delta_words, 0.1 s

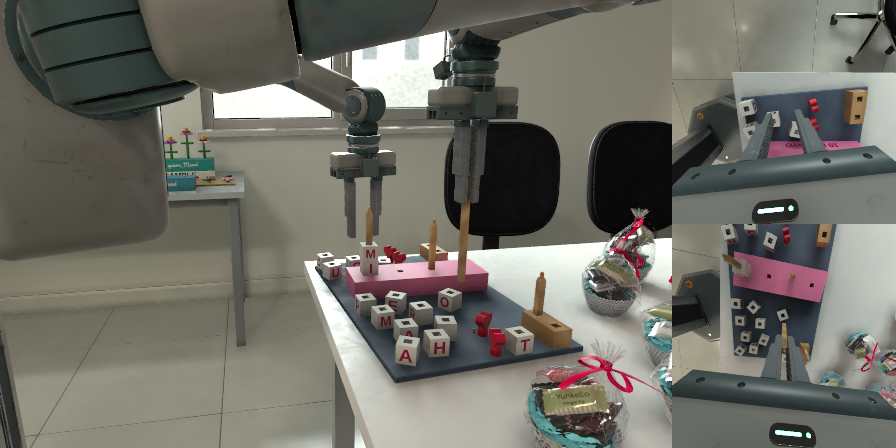R 208 154 760, 0 100 -1, 98 0 22, 9. L 57 278 995, 1 100 1, 94 -1 33, 41. Base. Camera 1151, 0 26 97, 100 0 0

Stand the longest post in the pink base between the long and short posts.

R left 47 down 4 away 58 cw 1 close 9 L left 63 down 17 near 3 ccw 3 B500500500
